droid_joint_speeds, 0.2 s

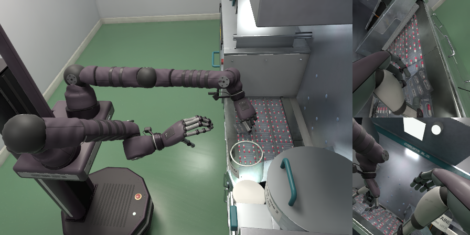R joints 31 32 42 132 -15 -61 -34, 665 -107 1105, 80 29 -53, 50 19 85, 111, tips 15 -21 139, 21 105 141, 4 105 141, -13 105 136, -28 107 120. L joints 4 92 102 22 -97 67 -61, 860 79 951, 23 8 -97, -35 94 0, 31, tips 15 -9 124, 15 -75 124, 6 -35 80, -9 -32 70, -22 -32 63. Torso joints 590. Camera 707 -741 1822, -14 70 -70, 99 11 -9

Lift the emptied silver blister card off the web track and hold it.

[0.00, 0.05, -0.02, -0.01, -0.03, -0.02, -0.02, 0.03, 0.000, 0.000, 0.000, 0.000, 0.000, 0.000, 0.000, 0.000, 0.000, 0.000, 0.000, 0.000, 0.000, 0.000, 0.000, 0.02, 0.04, -0.09, -0.01, 0.08, -0.07, -0.03, 0.73, 0.000, 0.000, 0.000, 0.000, 0.000, 0.000, 0.000, 0.000, 0.000, 0.000, 0.000, 0.000, 0.000, 0.000, 0.000, 0.015]
